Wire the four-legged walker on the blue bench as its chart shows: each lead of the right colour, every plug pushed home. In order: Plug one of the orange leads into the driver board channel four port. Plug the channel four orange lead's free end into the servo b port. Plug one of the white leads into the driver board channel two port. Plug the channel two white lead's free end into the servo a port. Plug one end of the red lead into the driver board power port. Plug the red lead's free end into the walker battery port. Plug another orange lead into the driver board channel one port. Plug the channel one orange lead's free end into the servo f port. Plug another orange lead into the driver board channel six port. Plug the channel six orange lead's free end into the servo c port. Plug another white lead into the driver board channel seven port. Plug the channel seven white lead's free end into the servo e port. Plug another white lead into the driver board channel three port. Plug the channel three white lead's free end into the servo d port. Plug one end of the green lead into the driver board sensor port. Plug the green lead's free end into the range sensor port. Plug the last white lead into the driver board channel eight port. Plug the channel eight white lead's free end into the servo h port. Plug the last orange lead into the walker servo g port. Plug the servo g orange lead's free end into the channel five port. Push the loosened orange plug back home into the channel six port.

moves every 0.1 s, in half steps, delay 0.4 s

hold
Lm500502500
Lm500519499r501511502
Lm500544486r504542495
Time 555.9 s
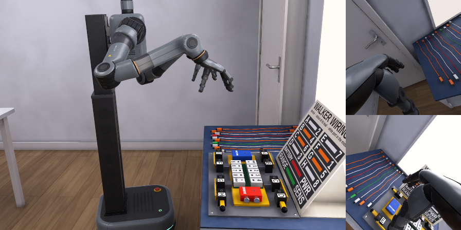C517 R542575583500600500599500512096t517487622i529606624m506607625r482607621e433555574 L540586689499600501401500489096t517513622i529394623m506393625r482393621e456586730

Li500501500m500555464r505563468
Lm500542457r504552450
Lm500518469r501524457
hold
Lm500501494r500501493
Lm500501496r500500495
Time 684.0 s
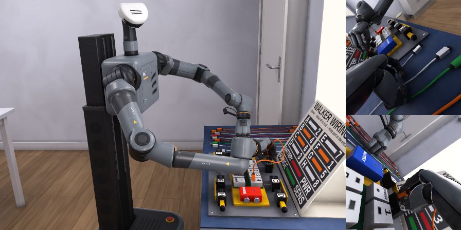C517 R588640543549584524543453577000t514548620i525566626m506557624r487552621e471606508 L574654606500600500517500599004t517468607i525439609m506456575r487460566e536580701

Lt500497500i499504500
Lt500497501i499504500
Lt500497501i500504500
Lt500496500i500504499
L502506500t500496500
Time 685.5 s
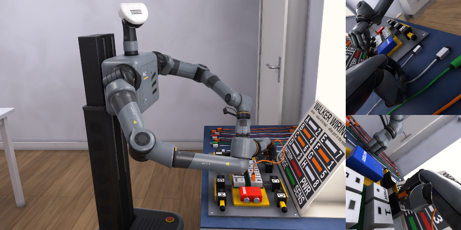C517 R588640543549584524543453577000t514548620i525566626m506557624r487552621e471606508 L574654607500600500517500599000t517462607i524450609m506456572r487460564e536580701

Lm500500497
Li499510493m500500497
L502504500m500499498r500499499
R502502500500500500500
Lr500498499
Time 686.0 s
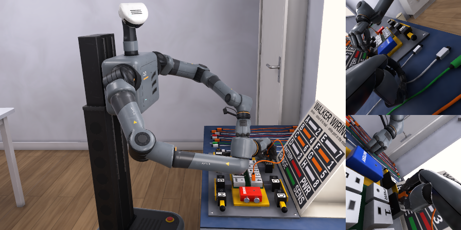C517 R588639543549584524543453577000t514547620i525565626m506557624r487552621e471606508 L574654606500600500517500599000t517462607i524450609m506456566r487460559e536580701

hold
hold
R500500500
hold
hold
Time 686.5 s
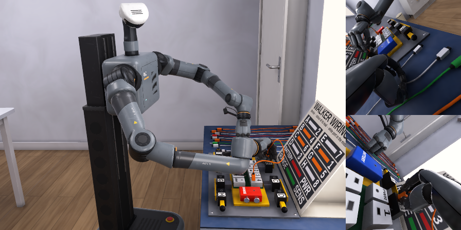C517 R588639543549584525543452577000t514547620i525565626m506556624r487552621e471606508 L574654606500600500517500599000t517462607i524450609m506455563r486457556e536580701

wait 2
Rt506519490i498477491m500493497 L502476500
Rt505504497i499487495m500501499r499507500 L504446500502496500500
Rt503486502i500500498m500510500r499511500 L510422498500490500500
R500502498t502478503i501505499r499515500 L514410497500486500500
Rt503476504i501506499m500513501r499513500 L514404497500484502500
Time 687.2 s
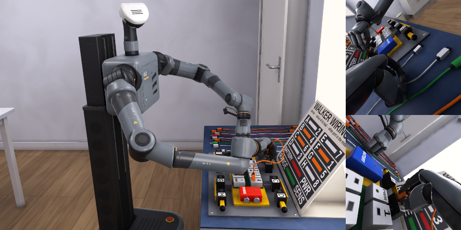C517 R588639544549584525543452577000t514547620i525565626m506556624r487552621e470605507 L574654606500600500517500599000t517462607i524450609m506455563r486457556e536580701

Rt502475504i501506500m500507501r499508500 L516404497500484502500e504456508
R492510496498500504500t503476503i500502500r500503500 L522408497500484500500e504454506
R482508493498500506500t502475503 L530410497502484500500
R476492495t503476503i500499500 L538412495500482502500
R472468499t503477503 L548416494500482502500
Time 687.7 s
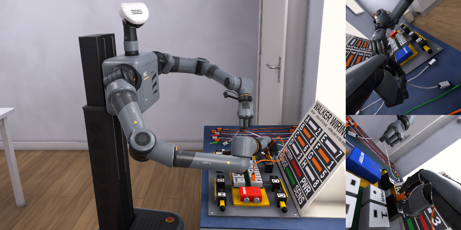C517 R588638544549583525542452577016t516536621i526569625m506568624r485569621e471605507 L577631606500600500505500600000t517462607i524450609m506455563r486457556e537571705

R476440501500500500500t500492501m500499500 L560424494500484500500
R478424503t498509500 L568432495500484500500
R478418503t498514499m500498499 L576442495500484500500
R478416503m500499500 L580452493502486500500
R480414503e495476484 L582458491502486500500e524480449
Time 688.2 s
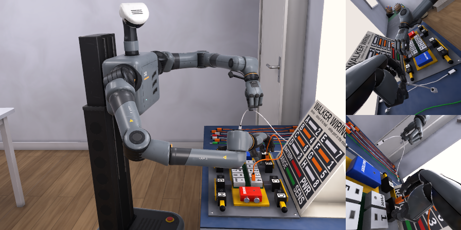C517 R583632543547585524544454577045t519509624i526570625m506572625r485570621e466602503 L588606605499600500489500599000t517462607i524450609m506455563r486457556e539561704

R480416505t500503500e491462478 L576462493500488498500e520478449
R476418509496498500500e489446472 L562470496500490498500
R471420515492498498500 L546474496500492498500
R465434529484496497500 L526468499
R462450541478494497500 L508456500
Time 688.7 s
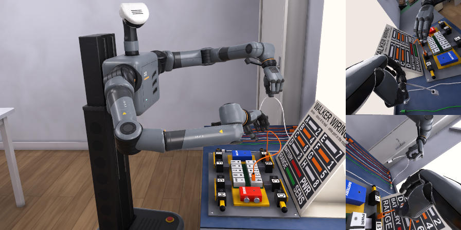C517 R577609544548585524544454577031t517522623i526570625m506570625r485570621e462593496 L609592603498600501475499597000t517462607i524450609m506455563r486457556e545556692

R460472548474494497500 L494436496
R462488547472492497500 L484418493
R464494547470492495500 L474410489
R464496547472494495500 L465410485
R464496547472494497500 L457410482e494456496
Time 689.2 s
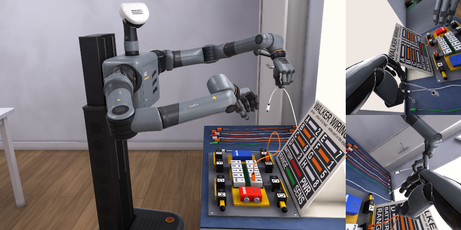C517 R568592550549586512541465584030t517524624i526570625m506570625r485570621e459577489 L618581602499600500471499596000t517462607i524450609m506455563r486457556e548552683

R464496547472492497500 L449410476e492454494
R462496547472492497500 L439414472e492460494
R464498547472494497500 L431422467e492464494
R470498549472494495500 L423432465
R480500549472494495500 L418442461
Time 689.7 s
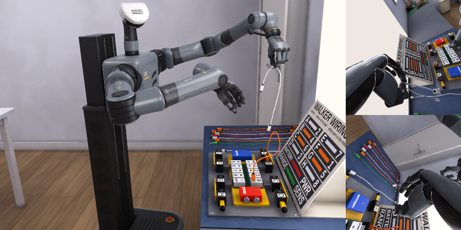C517 R558591563553585491534489593030t517524624i526570625m506570625r485570621e461565487 L609556598500600500471500596000t517462607i524450609m506455563r486457556e547542682

R508502546476494497500 L423450463
R534506543482496499500 L429458465
R547508530 L439478470
R549508518 L445494476
R542506510 L453500480
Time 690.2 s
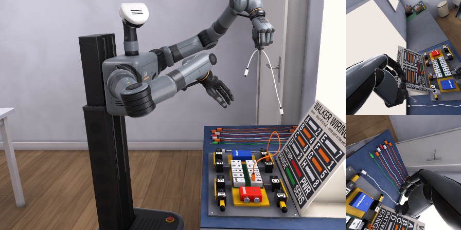C517 R551590575557577472529513595030t517524624i526570625m506570625r485570621e472560490 L588537589500600501470499596000t517462607i524450609m506455563r486457556e545532680

R530502507 L461498483
R516502503 L471498487e496492500
L482500491e496492502
L490500494
hold
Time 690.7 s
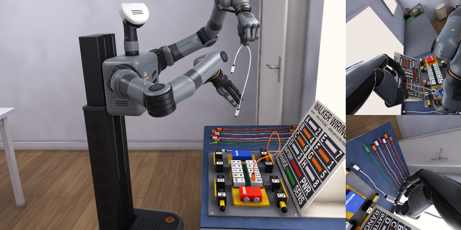C517 R563592581558575468528519594030t517524624i526570625m506570625r485570621e488563498 L573533581500600501470499596000t517462607i524450609m506455563r486457556e544529679

hold
hold
hold
hold
hold
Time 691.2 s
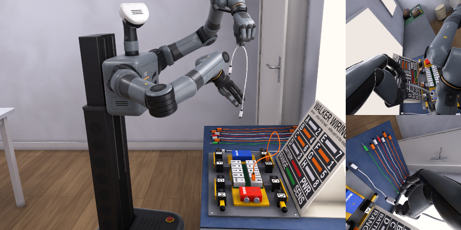C517 R564592581558575468528518594030t517524624i526570625m506570625r485570621e489564499 L569533580500600501470499596000t517462607i524450609m506455563r486457556e543527679

hold
hold
hold
hold
hold
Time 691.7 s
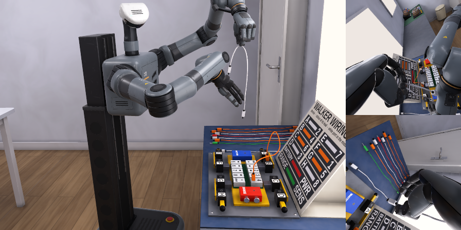C517 R564592581558575468528518594030t517524624i526570625m506570625r485570621e489564499 L569533580500600501471499596000t517462607i524450609m506455563r486457556e543527679

hold
hold
hold
hold
hold
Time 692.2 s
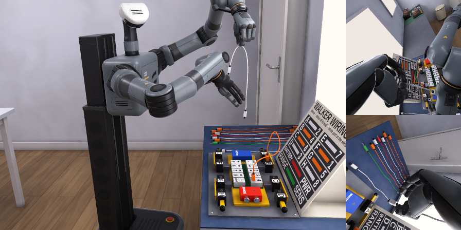C517 R564592581558575468528518594030t517524624i526570625m506570625r485570621e489564499 L569533580500600501470499596000t517462607i524450609m506455563r486457556e543527679

hold
hold
hold
hold
hold
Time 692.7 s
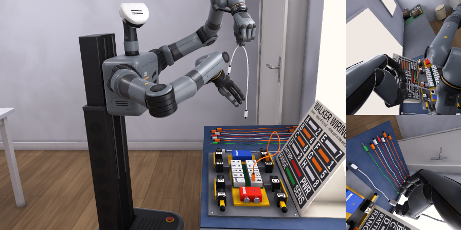C517 R564592581558575468528518594030t517524624i526570625m506570625r485570621e489564499 L569533580500600501470499596000t517462607i524450609m506455563r486457556e543527679

hold
R514514495500506502500t500499500m500501500
R528528491500512502500
R534534489502516502500
R534532489502516504500
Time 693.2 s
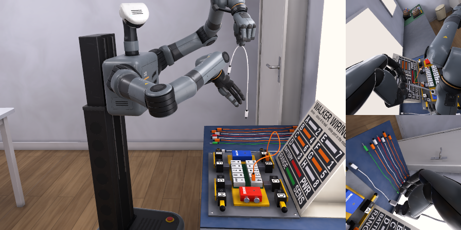C517 R564592581558575468528518594030t517524624i526570625m506570625r485570621e489564499 L569533580500600501470499596000t517462607i524450609m506455563r486457556e543527679

R530528489500512504500
R522520493500510500500
R512512498
hold
hold
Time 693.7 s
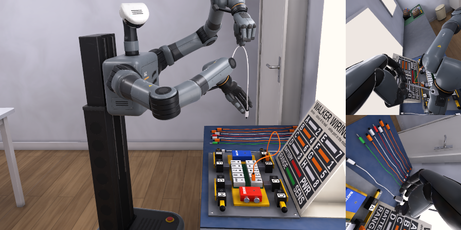C517 R572600578552577462538519591031t517523624i526570625m506571625r485570621e492567501 L569533580500600501470499596000t517462607i524450609m506455563r486457556e543527679

R498498500
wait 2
R500498500t500505500i500495500m500494500r500495500
R502498500
Rt500505500i500495500m500494500r500495500
Rt500504500i500495500m500494500r500495500
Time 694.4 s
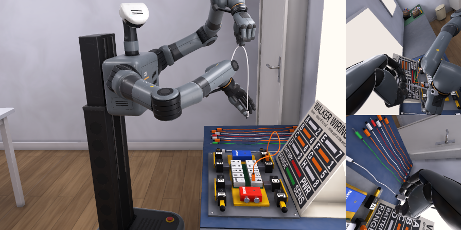C517 R574602578551577461541518589031t517523624i526570625m506571625r485570621e493568502 L569533580500600501470499596000t517462607i524450609m506455563r486457556e543527679

Rt500504500i500495500m500494500r500495500
Rt500504500i499495500m500494500r500495500
Rt500505500i499494500m500494500r500494500
Rt500505500i499494500m500494500r500495500
Rt499500500i499494500r501494500
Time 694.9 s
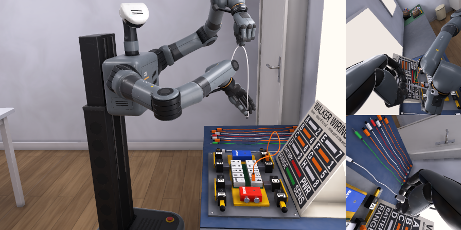C517 R574602578551577461541518589017t517529624i525563625m506562625r486563621e493568502 L569533580500600501470499596000t517462607i524450609m506455563r486457556e543527679

Rt501512496i500494497m500496497r501494500
Rt503525490i499488494m500494495
Rt505534485i499485492m500492495
Rt505530487i499483493
Rt506525489i498479491m500492497
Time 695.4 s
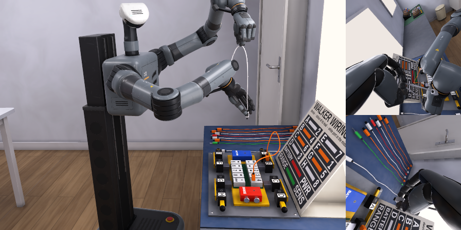C517 R574602578551577461541518589009t517531624i524557626m506556626r487555621e493568502 L569533580500600501470499596000t517462607i524450609m506455563r486457556e543527679

Ri498477490r500499500
Rm500492496
hold
hold
R497500472508500500500 L501506478
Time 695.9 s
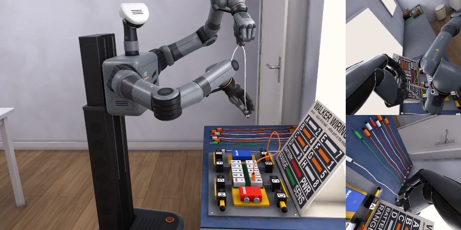C517 R574602578551577461541518589001t515540622i525560625m506554624r487551621e493568502 L569533580500600501470499596000t517462607i524450609m506455563r486457556e543527679

R494500444516498499500 L502514456
R491502420522498499500 L504524438
R489502410526500501500e412500455 L507532432
R490500406526500501500e410498461 L512538436
R490500406526500501500t505526487i498479491m500491496r500499500e415504471 L516542441
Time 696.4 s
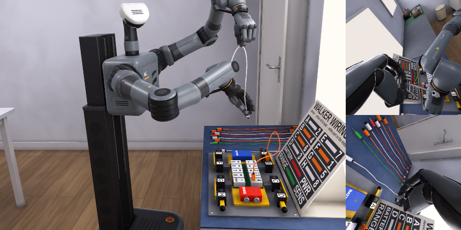C517 R574602574551578464541515590000t515539622i525559625m506554624r487551621e491568500 L570534577499600500470500596000t517462607i524450609m506455563r486457556e544527677

R490502406528500501500 L520546441
R490504402528500501500 L520548439
R490508402528500501500 L518550437
R491514408526500501500 L518554441
R491540428520500501500 L516574459e503526474
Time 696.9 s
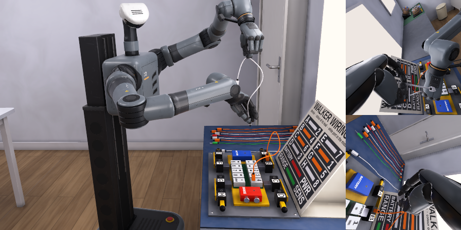C517 R571602550550585485540493591000t515540621i525560625m506554624r487550621e468569490 L573544559499600501471499596000t517462607i524450609m506455563r486457556e546530664

R494568454514500501500 L515594477
R497586480 L512602494
R500590494 L506598502
R500584500 L502586504
R498572502 L498572502e506528510
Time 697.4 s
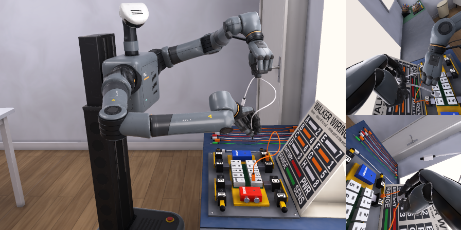C517 R568606529549587504540473587000t514541621i525560625m506554624r487550621e453577488 L577558545499600501471499596000t517462607i524450609m506455563r486457556e547536651

R498556500 L498558502
R498542500 L500540502
R500522502 L500522500
R500506502
hold
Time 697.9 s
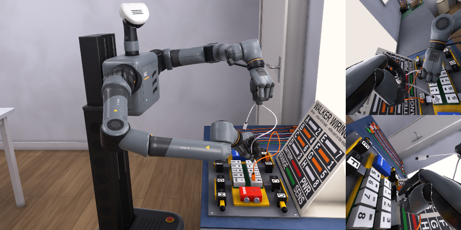C517 R568631526549587507540471587000t514541621i525560625m506554624r487550621e451589492 L579585545500600501470499596000t517462607i524450609m506455563r486457556e549547653

hold
R500498500
hold
hold
R500496500
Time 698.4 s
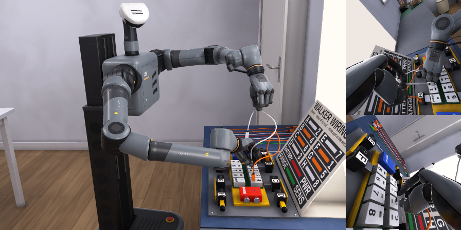C517 R568635527549587507540471587000t514541621i525560625m506554624r487550621e451592494 L579589545500600501470499596000t517462607i524450609m506455563r486457556e550550654

hold
hold
R500500500
hold
hold
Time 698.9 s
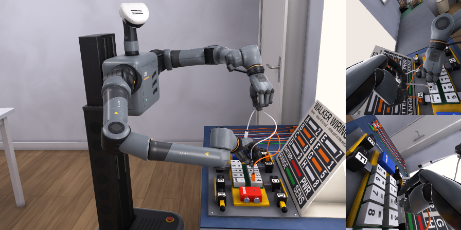C517 R568634526549587507540471587000t514541621i525560625m506554624r487550621e451592494 L579589545500600501470499596000t517462607i524450609m506455563r486457556e550550654

R500504500506498502500
R498508498512496504500
R498510496510498504500
R498510498504500504500
R500508500
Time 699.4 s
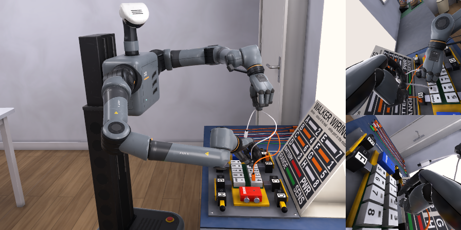C517 R568635526549587507540470587000t514541621i525560625m506554624r487550621e451592494 L579589545500600501470499596000t517462607i524450609m506455563r486457556e550550654

R500506502
R500508500
R500508500
hold
R500506500500500500500
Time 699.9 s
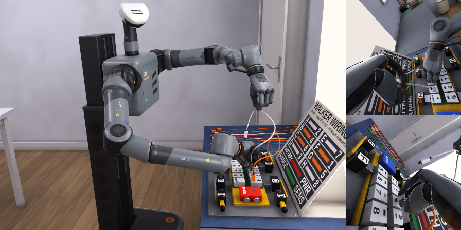C517 R568637526546588513540466585000t514541621i525560625m506554624r487550621e452594495 L579589545500600501470499596000t517462607i524450609m506455563r486457556e550550654

hold
hold
R500508498500502500500
R500512498500506500500
R500516498500508502500
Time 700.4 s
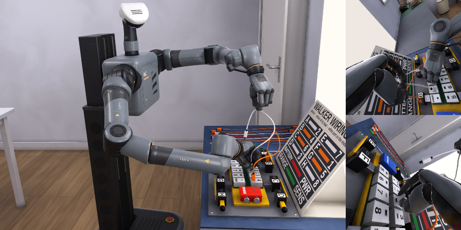C517 R568638526546588513540466585000t514541621i525560625m506554624r487550621e452594495 L579589545500600501470499596000t517462607i524450609m506455563r486457556e550550654

R500518498
R500520498498500500500
R502520496498494500500
R500520496500490502500
R500520496500490502500
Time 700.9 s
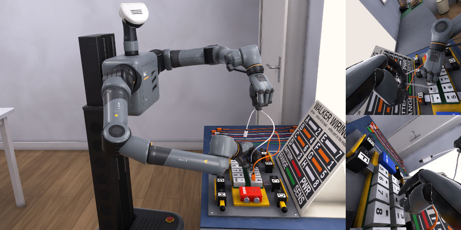C517 R567638526547587512543466584000t514541621i525560625m506554624r487550621e451595495 L579589545500600501470499596000t517462607i524450609m506455563r486457556e550550654

R502522496498494502500
R502518496
R500518496498504502500
R500520496498508502500
R500522496
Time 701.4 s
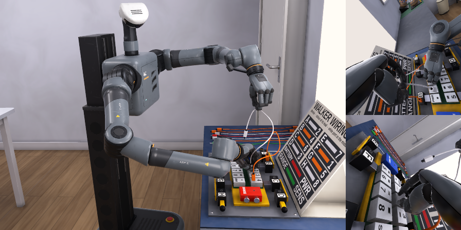C517 R568640526547587515537465586000t514542620i525561625m506554624r487550621e453596496 L579589545500600501470499596000t517462607i524450609m506455563r486457556e550550654

hold
R500522496500502502500
hold
hold
R502502498500500500500
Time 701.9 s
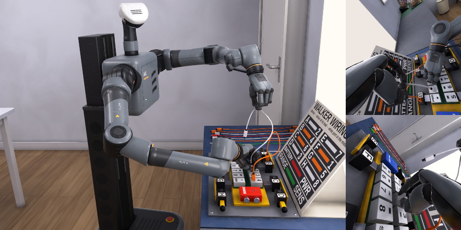C517 R568640526547587513539466585000t513543620i525561626m506554625r487550621e453596496 L579589545500600500470500596000t517462607i524450609m506455563r486457556e550550654

hold
hold
hold
R500500500500500500500
hold
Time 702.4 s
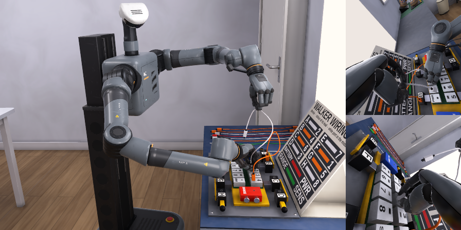C517 R568640526547587514540465585000t514543620i525561626m506554625r487550621e452596496 L579589545500600501470499596000t517462607i524450609m506455563r486457556e550550654

hold
hold
hold
Rt506519492i498479492m500492496r500501500
Rt504505498i499491496m500502498r499509500
